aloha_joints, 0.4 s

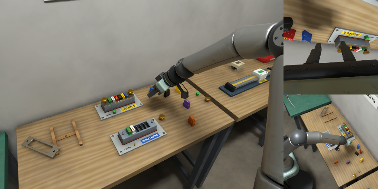R joints 39 31 29 107 27 19 -64, 631 -88 99, 54 23 -81, -39 92 1, 47. Torso joints 494. Camera 83 303 632, 66 -40 -64, -49 -87 3
[0.681, 0.543, 0.500, 1.875, 0.470, 0.325, -1.122, 0.43, 0.494]

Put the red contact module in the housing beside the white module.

[0.240, 0.604, -0.049, 1.734, 0.503, 0.191, -0.566, 0.43, 0.494]
